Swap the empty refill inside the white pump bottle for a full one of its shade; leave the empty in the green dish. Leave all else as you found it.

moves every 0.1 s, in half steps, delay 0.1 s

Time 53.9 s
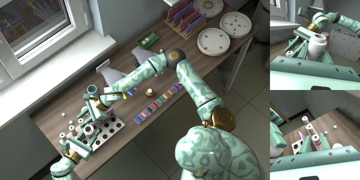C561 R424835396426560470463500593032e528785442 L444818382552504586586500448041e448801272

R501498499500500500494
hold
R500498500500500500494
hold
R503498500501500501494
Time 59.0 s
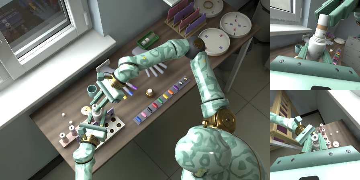C561 R445794393433560455444500583022e547774447 L449815400522505597598500478041e449802276

R503524500499500499518
hold
R503502497
hold
hold
hold
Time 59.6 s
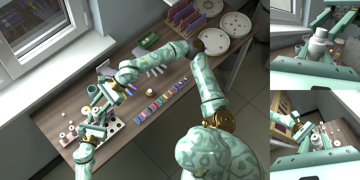C561 R446800393434560455444500583040e547777448 L449815400522505597598500478041e449803276

R521480513
R540466527503498500514
R556470539511494499500
R562488544521488497500
R555510541527482494500
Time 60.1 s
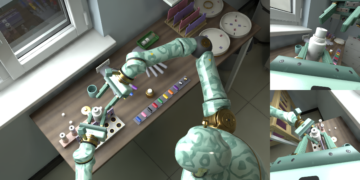C561 R455795400435563457442496581054e554776449 L449814400522505597598500478041e449803276

R545528534529478494500
R540534533531478492500
R540534533531478492500e516506503
R542532531529476491500e513508503
R540534533529474491500
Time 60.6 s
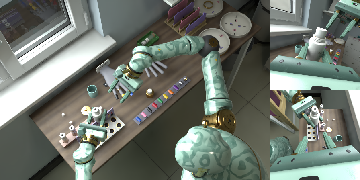C561 R466802409446576464428480566054e562777451 L449815400522505597598500478041e449803276

R540534533528474490500
R540534533526474491500
R542532531525474490500
R542532531526474488500
R539532532523472489500
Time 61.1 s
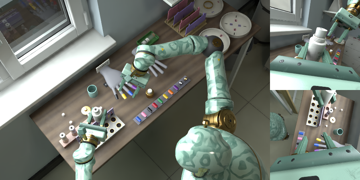C561 R478813419462589474411473537054e566779451 L449815400522505597598500478041e449803276

R540532533522472487500
R542532534522472487500
R540530533520470486500
R542530531519470485500
R542530531519470485500e506512502
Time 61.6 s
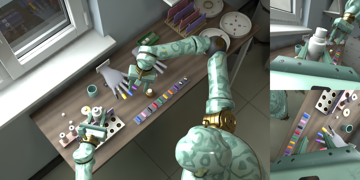C561 R488822428479597485402480506054e570780451 L449815400522505597598500478041e449803276

R540530533519470485500e507508501
R540532533517470483500e507506501
R542538531515470484500
R539546529512472484500
R524550518509482490500
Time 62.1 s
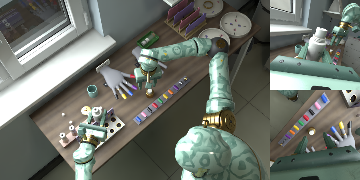C561 R500832437496600497403495476054e572782452 L449815400522505597598500478041e449803276

R512548508504492496500
R504530501501498499500
hold
hold
hold
hold
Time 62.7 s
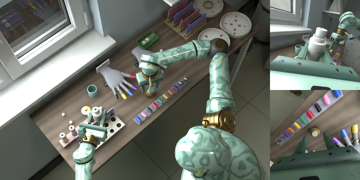C561 R502841439500600500405500470054e573785452 L449815400522505597598500478041e449803276

R503516500
R504534498
R503544497
R501544499
R501540499
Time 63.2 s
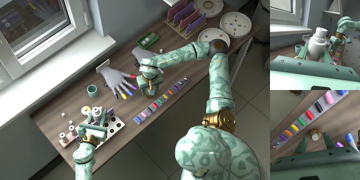C561 R502848439500600500404500470054e573786452 L449815400522505597598500478041e449803276

R501532499
R501516499
R500504500
hold
R501498499500500500460
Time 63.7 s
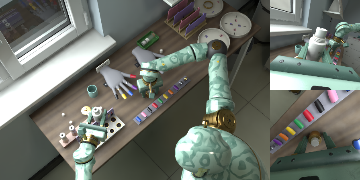C561 R502854439500600500405500470054e572788453 L449815400522505597598500478041e449803276

R501498499500500500460
R501498499500500500460
R501498499500500500490
R501498499500500500490
R500498500500500500490
hold
R503498500
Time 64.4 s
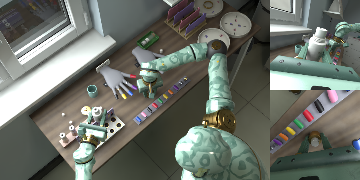C561 R502854439500600500405500470038e572787453 L449815400522505597598500478041e449803276

hold
hold
hold
R500472500 L508500494496508502500
R500440497 L515502486492516503500e499458504
R495416490499496501500 L519504479488522505500e502444507
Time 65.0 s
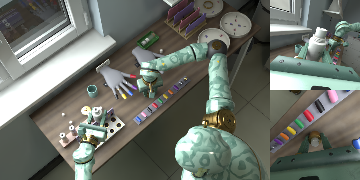C561 R502852439500600500405500470038e572787453 L449815400524506597597500476041e449801276

R487406478497490503500e491474498 L523506475482528505500e504444511
R474410461493484505500e477470496 L524508473481530507500e507450517
R463420443491476508500 L524510473481530507500
R455430430488472511500 L524506470482532505500
R452440425488470513500 L524508470480532504500
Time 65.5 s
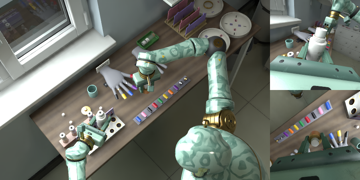C561 R496829431496600495409494459038e568779451 L455817393546522586588499453041e450788279

R449444425487468515500 L522508472482530505500
R447444424488468516500e452476487 L524506470482530505500
R449444422488468516500 L524504470482532505500
R447442421490468518500 L522506469482532505500
R447442421488468519500 L522506469482530505500
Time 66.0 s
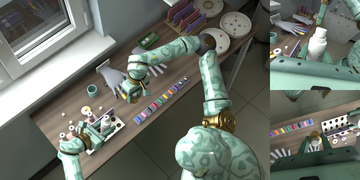C561 R482813410486597482427478436038e556770447 L461820385567538564571492430041e453782286

R449442422490470520500 L522506472483530504500
R447444424491470519500e449480476 L517504478486524504500
R449448425493472520500e449486476 L512502484490518502500
R458478439494480516500 L506500490496510502500
R471508458496488510500
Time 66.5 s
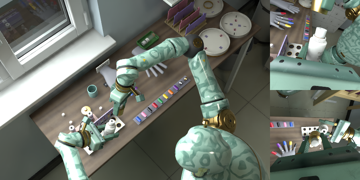C561 R468797389477592469453462420038e542763440 L465821379578548540553484417041e457781294

R485518478 L501498501
R495512490
R498506496499500501500
hold
hold
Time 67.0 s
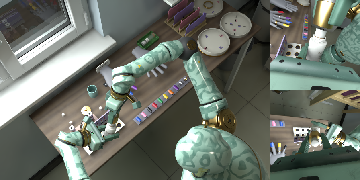C561 R464800383474591466459458419038e538764439 L466821378579548539552483416041e457781295

R503498500
R501500499
R500508494
R498518490
R499516492
R500510494
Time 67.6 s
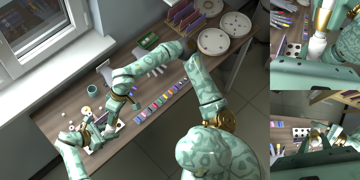C561 R463802382474590466459458419038e537764439 L466822378579548539552483416041e457781295

hold
hold
hold
R501502501489498506500
R501506501478498513500
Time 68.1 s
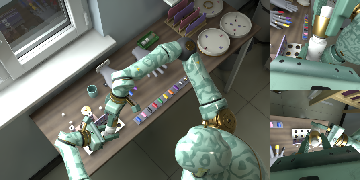C561 R463804381474590466459458419038e536765439 L466822378579548539552483416041e457781295

R501506501484498509500
R500504497
R498500493
R500498494
R501498496
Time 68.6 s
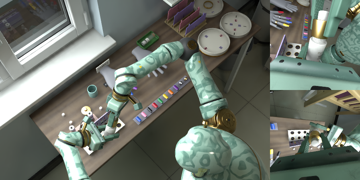C561 R462805381470585457463448423038e539770443 L466822378579548539552483416041e457781295

R501498496503502497500
R501498496510502495500
R500500497514500494500
R499502499511500494500
R500504500510502495500e487494491
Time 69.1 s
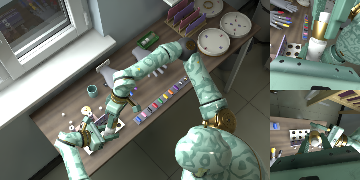C561 R462805380472589463461454420038e537767440 L466821378579548539551484416042e457781295

hold
hold
hold
R501500499495526490500 L500498500500492503500
R501500499486556480500 L499498501503484505500
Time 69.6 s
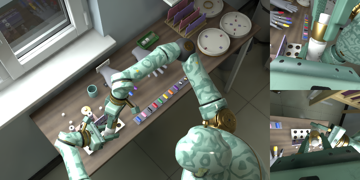C561 R462806380474590466459458419038e535766439 L466822379579548539551484416041e457781295

R501498499481578473500e500496497 L497498503505478510500e492466458
R501498499478592467500 L496498504506474511500
R500498500475598465500 L496498504506472511500
R501498499477600463500e500494497 L496496504509470511500
R501498499478600464500 L497496503509472511500
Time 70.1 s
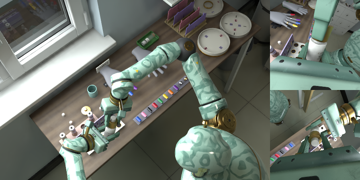C561 R462806380474590465408466479038e536765439 L465822380565551557569493428041e454774283

R500500500477598466500 L495498503506472511500
R501500501475600465500e500500500 L495498503506472511500
R501500501477600466500 L495496503508472512500
R500500500477600466500 L493498502508472512500
R500500500475600465500 L494496500508472512500
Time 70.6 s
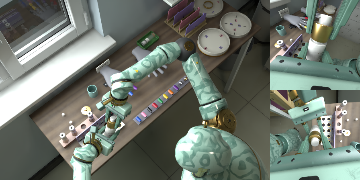C561 R462806380474590466426504567038e536764438 L463822381542551576586505449041e454769273

R501500501475600465500e501496499 L494496500508472512500
R501500501475600465500 L493496502508474512500
R501500501475600465500 L493496502509474514500
R501498501475598465500 L493496499509474514500
R503498500474600463500e501496499 L493496499509474514500
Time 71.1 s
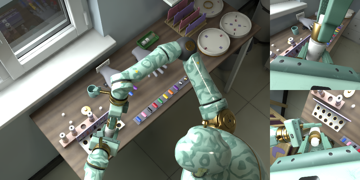C561 R462806380474591467515538591038e536762437 L461822382515547587595516475041e455765268

R501500501475600465500 L494496500506472514500
R501500501475600465500 L493496499506472514500
R501500501475600465500 L493496499509474514500e502498513
R501500501475600465500e501496499 L493496499509474514500e500506516
R501500501474600463500 L493496499508472512500
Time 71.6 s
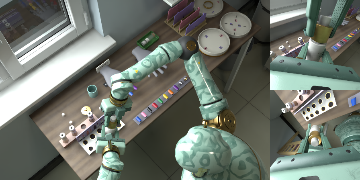C561 R462806380474591467590536527038e537760436 L459821382486541590596527502041e457762271

R503500503472598465500 L494496498508472512500
R504498501475596467500 L494494498506474514500
R503500500478586470500e501492496 L496494496508476512500
R503500500482568476512 L496496496506482508500
R501500501489538485500 L499496499503490505500
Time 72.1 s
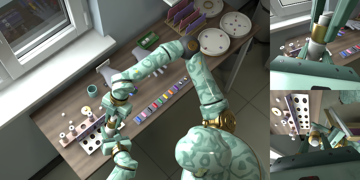C561 R462807380474591467580501440038e538758436 L457820382460532586589535529041e457763278

hold
hold
R501498499501496501500 L500498500500502500500
R501498499508472509500 L503500500497508497500
R501498499514446520500 L506500500495516493500
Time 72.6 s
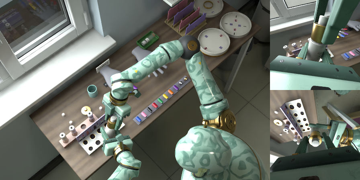C561 R462807380474591466569493428050e538757435 L457820382456530584587537533041e457764279

R501498499520422529500e499512507 L507500501494522492500
R500498500525408533500 L507500501492526491500
R500500500526404534500 L507500501494528489500
R501498499528400535500e496510504 L508500499494528489500
R501498499526400537500 L508500499492528491500
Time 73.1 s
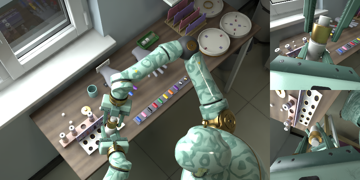C561 R462807380474591466596521484050e538759436 L458821382474537589594532515041e457763272

R501498499526402537500 L508500499491528489500
R501500499528402535500e495510503 L510500498491528489500
R501498499528400535500 L510498495492530491500
R500498500525402535500 L508500497494528489500
R501498499525402535500e497508503 L510500498492528488500
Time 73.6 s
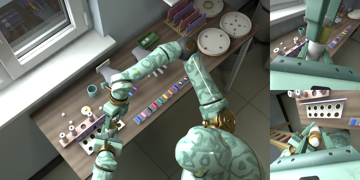C561 R462807380474591467547542578050e537762437 L460821382505546589596522484041e456764268

R501498499528402535500 L510500498491528489500
R503498500528400535500 L511498496491528489500
R503498500526400537500e497508503 L510498495494528489500
R501498499526400537500 L510498495494528489500
R500500500526402534500e497508503 L508498497491528489500
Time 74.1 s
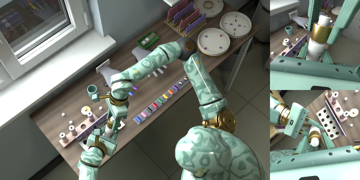C561 R462807380474591467461522589050e536763438 L462822382530550581591511460041e454768270

R501498499526402534500 L508498494491528489500
R503498500526400537500e496508502 L508498494492528488500
R501498499526402537500 L508498494494528489500
R500500500526402534500 L508498494492528491500
R501500499526402534500e497508503 L508498494491528489500
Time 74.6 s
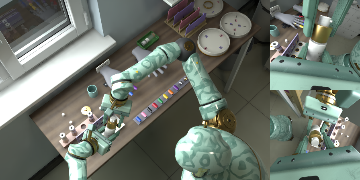C561 R462807380474590466404476512050e536765439 L464822380557551564576497435041e454773279

R503498500525402535500 L508496494491528489500
R503498500526402534500 L508498494492528491500
R501498499523416531500e497504500 L507496495494524492500
R501498499518434524500 L505496494494518492500
R501498501511462515500 L504496498497510495500
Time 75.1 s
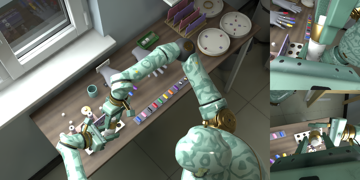C561 R462807380474591466444458429050e535766439 L466822379576549543556486418041e456779292

R501498499
R503498497500498500500
L501498499500500500500
hold
R500498500500500500460
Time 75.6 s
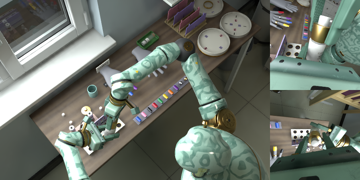C561 R462807380474590466460458419050e535766439 L466821379579548539552483416041e457781294

R500498500500500500460
R501500499500500500461
L501498499
R503498500499504499500
R503498500494528489500 L500498500503492503500
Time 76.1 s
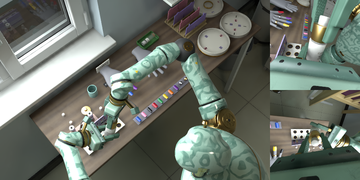C561 R462807380474590466459458419038e535766439 L466822378579548539552483416041e457781294

R501500499488554481500 L497498503505484507500e492476469
R501498499481576473500e500500500 L496498502508478509500
R503498500475592467500 L496498504508474509500
R501500499475598465500 L496500504509472511500
R501498499475600465500e500494497 L495498503509472511500
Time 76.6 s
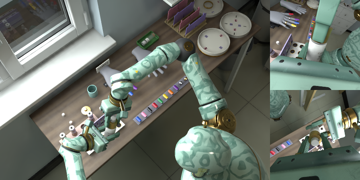C561 R462807380475590466412464469038e535766439 L465822380567551555567491426041e455776286

R501496499475600465500 L496496502509472511500
R501498501474600466500e501496499 L496498504508472512500
R501500501474600466500 L495498503508472512500
R501498499475600465500e501496499 L495498503509472511500
R501498499475598465500 L496498502509472511500
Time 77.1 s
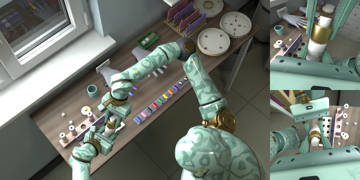C561 R462807380474590466420500560038e536764439 L463822381544551574585504447041e454770274

R501498499475600465500 L494498500508472512500
R501498501474600466500e501496499 L495496503508474512500
R501498501475600465500 L496498502508474512500
R501500501474600463500 L494498500508472512500
R500498500475598465500e503496500 L494498500508472512500
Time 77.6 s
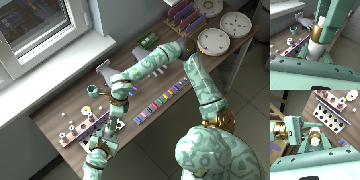C561 R462807380474591466506537593038e536763438 L461822382517548586595516472041e454766269

R501498501475600465500 L494496500508474512500
R501500501475600465500 L496498499508474512500
R501500501475600465500 L494496498508472512500
R501498501475600465500e503494497 L494496498508472512500e502496513
R501498501474600463500 L494496498508474512500
